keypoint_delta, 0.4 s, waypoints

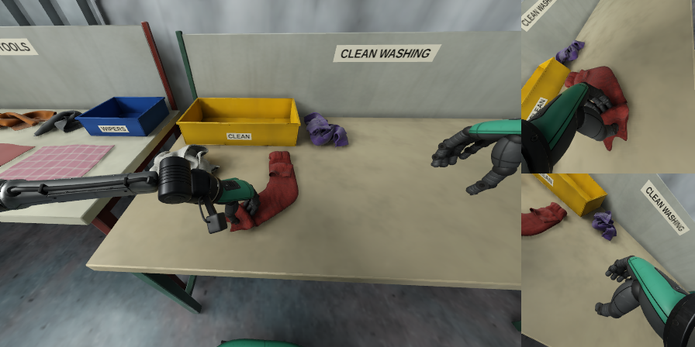R 376 233 245, -1 100 0, -5 0 100, 59, tips 15 10 124, 21 84 126, 4 84 126, -12 85 122, -28 87 109. L -46 396 264, 4 100 2, -78 5 -62, 32, tips 15 -22 125, 21 -68 125, 4 -68 125, -13 -69 122, -28 -68 109. Base. Head 3 32. Camera 1234, -1 68 73, 100 1 0

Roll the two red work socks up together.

R500500500500500505500500496t500500500i500500500m500500500r500500500 L501501502516500511491501492t500491500i500508500m500508500r500509500l500508500 B500500500
